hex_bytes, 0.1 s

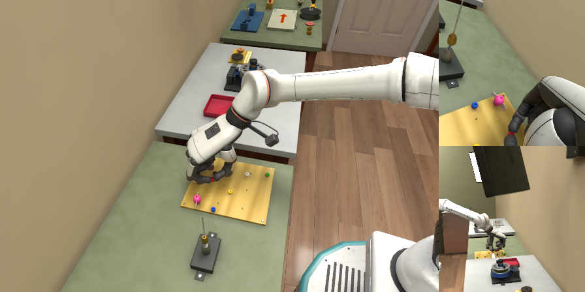R -30 619 489, 1 100 0, -96 1 -27, 0, tips 25 51 155, 26 78 157, 9 61 96, -14 57 86, -30 57 78. Camera 1373, -1 70 71, 100 1 0

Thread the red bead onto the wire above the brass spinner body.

8BF83E73E80080583AFF3800800800800800800800800800800800800800800800
